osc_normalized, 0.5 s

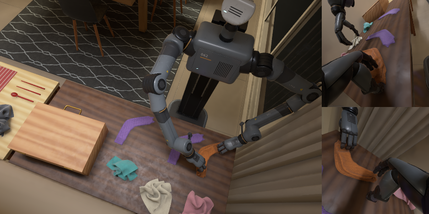R 534 96 897, 2 1 -100, 17 99 2, 60, tips 17 8 123, 27 85 125, 6 85 124, -16 85 121. L 349 260 818, 5 -5 -100, -65 76 -7, 52, tips 17 -11 123, 26 -79 125, 6 -81 125, -15 -78 121. Base. Camera 861 -95 2074, -45 -9 -89, -34 94 8

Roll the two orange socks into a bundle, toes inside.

[0.000, 0.000, 0.000, 0.000, 0.000, 0.000, -0.26, 0.000, 0.000, 0.000, 0.000, 0.000, 0.000, 0.000, 0.000, 0.000, 0.000, 0.000, 0.000, 0.026, -0.026, -0.001, -0.013, -0.011, -0.001, 1.00, 0.013, -0.185, -0.047, -0.013, 0.124, -0.024, 0.000, 0.086, -0.012, 0.004, 0.047, 0.000, 0.000, 0.000, 0.000]
